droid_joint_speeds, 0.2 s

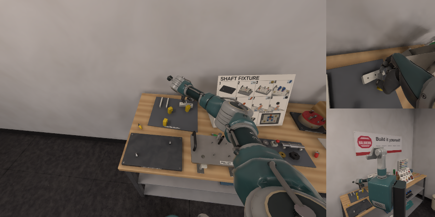R joints 61 36 -67 53 30 -82 96, 667 -394 49, 0 0 -100, 24 -97 0, 0, tips 18 36 106, 19 55 107, 7 45 63, -10 42 56, -22 42 51. Torso joints 821. Base. Head -20 47. Camera 130 -32 662, 64 -23 -73, -34 -94 0

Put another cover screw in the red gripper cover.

[0.04, 0.03, 0.03, 0.07, 0.01, -0.08, -0.03, 1.00, 0.000, 0.000, 0.000, 0.000, 0.000, 0.000, 0.000, 0.000, 0.000, 0.000, 0.000, 0.000, 0.000, 0.000, 0.000, 0.000, 0.000, 0.000, 0.00, 0.00, 0.00]
